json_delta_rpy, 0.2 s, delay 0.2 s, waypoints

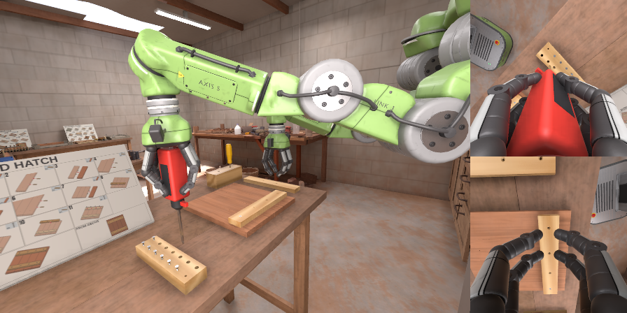R 519 -68 125, 0 0 -100, -97 24 0, 15, tips 18 -16 146, 18 16 147, -18 16 147, -18 -16 147. L 602 383 214, -1 -3 -100, 85 52 -3, 18, tips 20 17 145, 18 -18 145, -18 -17 145, -18 18 145. Base. Camera 288 699 364, 46 -86 -21, -89 -46 -6

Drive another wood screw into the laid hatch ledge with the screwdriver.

{"right": {"position": {"x": 0.5, "y": -0.3, "z": -0.4}, "index": {"index_x": 0.0, "index_y": 0.5, "index_z": 0.4}, "middle": {"middle_x": 0.0, "middle_y": -0.8, "middle_z": 0.1}, "ring": {"ring_x": 0.0, "ring_y": 0.1, "ring_z": -0.2}}, "left": {"position": {"x": 4.1, "y": 22.4, "z": -20.0}, "rotation": {"roll": 0.5, "pitch": -0.4, "yaw": 0.1}, "grip": 0.03, "thumb": {"thumb_x": -2.3, "thumb_y": -30.6, "thumb_z": -17.5}, "index": {"index_x": 4.0, "index_y": 44.2, "index_z": -29.9}, "middle": {"middle_x": 0.0, "middle_y": 42.7, "middle_z": -28.9}, "ring": {"ring_x": 0.0, "ring_y": -42.8, "ring_z": -27.9}}, "base": {"forward": -0.2, "left": -0.1, "turn_left": 0.1}}
